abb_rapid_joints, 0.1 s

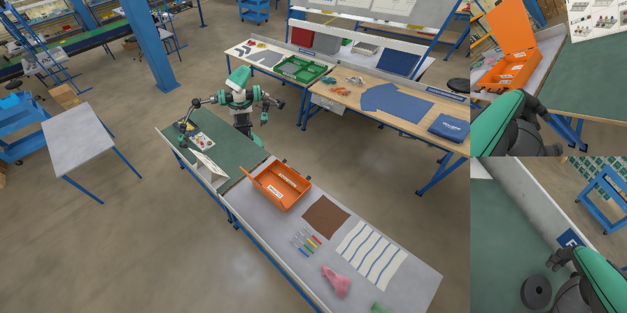R joints 65 90 -68 69 86 -42 15, 477 -697 42, 0 1 -100, 85 -53 -1, 75, tips 14 2 124, 23 91 126, 6 91 125, -10 40 66, -21 39 59. L joints 33 59 -5 136 63 -85 39, 450 203 183, 6 -19 -98, -98 19 -9, 23, tips 15 -21 124, 15 -73 125, 6 -43 74, -10 -40 66, -21 -39 60. Torso joints 197. Base. Camera 2052 9 1656, -63 -6 -78, 5 99 -12
T_ROB_R: MoveAbsJ [65.1,89.9,-67.7,69.3,85.6,-41.9,15.5], vmax, fine, tool0;
T_ROB_R: g_MoveTo 74.6;
T_ROB_R: Set_thumb [14.5,1.9,124.3];
T_ROB_R: Set_index [23.3,91.5,125.5];
T_ROB_R: Set_middle [6.4,91.4,125.5];
T_ROB_R: Set_ring [-9.6,40.5,66.0];
T_ROB_R: Set_little [-21.4,39.0,59.1];
T_ROB_L: MoveAbsJ [32.5,59.0,-4.5,136.5,63.2,-84.8,38.5], vmax, fine, tool0;
T_ROB_L: g_MoveTo 22.6;
T_ROB_L: Set_thumb [14.8,-20.5,124.3];
T_ROB_L: Set_index [15.3,-72.9,125.4];
T_ROB_L: Set_middle [6.3,-43.4,74.1];
T_ROB_L: Set_ring [-9.5,-40.0,66.2];
T_ROB_L: Set_little [-21.3,-39.3,59.9];
Set_torso [197.2];
Set_base [0.0,0.0,0.0];

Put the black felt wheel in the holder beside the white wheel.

T_ROB_R: MoveAbsJ [64.6,89.6,-68.0,69.0,85.7,-41.0,15.6], vmax, fine, tool0;
T_ROB_R: g_MoveTo 74.7;
T_ROB_R: Set_thumb [14.5,1.6,124.2];
T_ROB_R: Set_index [23.2,91.7,125.5];
T_ROB_R: Set_middle [6.3,91.6,125.5];
T_ROB_R: Set_ring [-9.7,40.2,65.4];
T_ROB_R: Set_little [-21.2,39.1,59.2];
T_ROB_L: g_MoveTo 22.4;
T_ROB_L: Set_thumb [15.0,-20.4,124.3];
T_ROB_L: Set_index [15.2,-73.0,125.4];
T_ROB_L: Set_middle [6.3,-43.4,74.2];
T_ROB_L: Set_ring [-9.6,-40.2,65.5];
T_ROB_L: Set_little [-21.1,-39.2,59.3];
